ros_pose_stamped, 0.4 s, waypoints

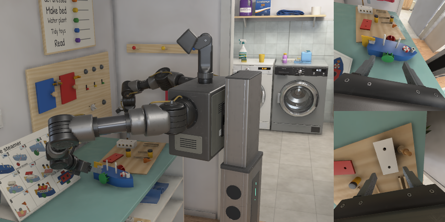R 673 -349 92, 0 -1 -100, 22 -98 0, 72. L 529 181 103, -13 -84 -53, -99 15 0, 76. Base. Camera -526 1385 792, 46 -85 -26, -88 -48 -2
right_pose: {position: {x: 0.6726, y: -0.3486, z: 0.0924}, orientation: {x: 0.994, y: 0.108, z: -0.002, w: 0.002}}
right_gripper: {position: 0.0724}
left_pose: {position: {x: 0.5292, y: 0.1809, z: 0.1029}, orientation: {x: 0.571, y: -0.664, z: 0.313, w: 0.367}}
left_gripper: {position: 0.0763}
base: {forward: 0.0000, left: 0.0000, turn_left: 0.000}

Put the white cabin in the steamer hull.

right_pose: {position: {x: 0.6740, y: -0.3478, z: 0.0369}, orientation: {x: 0.994, y: 0.112, z: -0.001, w: 0.002}}
left_pose: {position: {x: 0.5291, y: 0.1807, z: 0.1027}, orientation: {x: 0.571, y: -0.664, z: 0.313, w: 0.367}}
